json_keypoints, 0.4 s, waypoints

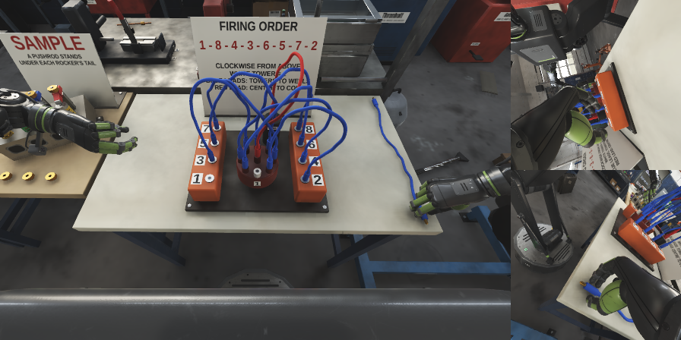R 310 -463 878, 1 0 -100, 2 100 0, 22, tips 15 27 124, 24 65 125, 6 63 125, -10 41 66, -21 39 59. L 473 340 1001, 55 -67 -50, 77 64 0, 40, tips 15 -19 125, 24 -74 125, 6 -74 126, -10 -40 66, -22 -40 59. Base. Head 0 57. Camera 92 0 1427, 54 0 -84, 0 -100 0
{"right": {"points": [308.3, -462.3, 997.6, 309.8, -483.7, 877.7, 310.4, -441.7, 877.6], "thumb": [14.9, 27.2, 124.2], "index": [24.0, 65.1, 125.2], "middle": [6.2, 63.3, 125.4], "ring": [-9.9, 40.5, 65.8], "little": [-21.5, 39.2, 59.3]}, "left": {"points": [406.2, 419.9, 1060.5, 495.8, 358.8, 1000.8, 449.3, 320.3, 1000.9], "thumb": [14.8, -19.0, 124.8], "index": [24.0, -74.4, 125.0], "middle": [6.3, -74.3, 125.6], "ring": [-10.4, -39.9, 66.4], "little": [-21.8, -39.6, 59.4]}, "base": [0.0, 0.0, 0.000], "head": [0.000, 0.999]}

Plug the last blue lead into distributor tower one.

{"right": {"points": [308.0, -461.4, 997.4, 309.7, -476.7, 877.5, 310.1, -446.9, 877.4], "thumb": [15.0, 33.4, 124.2], "index": [24.0, 58.2, 125.2], "middle": [6.2, 56.7, 125.5], "ring": [-10.0, 40.2, 65.4], "little": [-21.3, 39.2, 58.8]}, "left": {"points": [406.2, 420.0, 1060.5, 495.6, 358.9, 1000.8, 449.2, 320.5, 1001.0], "thumb": [14.7, -19.2, 124.8], "index": [24.0, -74.7, 125.3], "middle": [6.3, -74.5, 125.6], "ring": [-10.5, -40.1, 66.4], "little": [-21.6, -39.5, 59.5]}, "base": [0.2, -0.1, 0.000]}
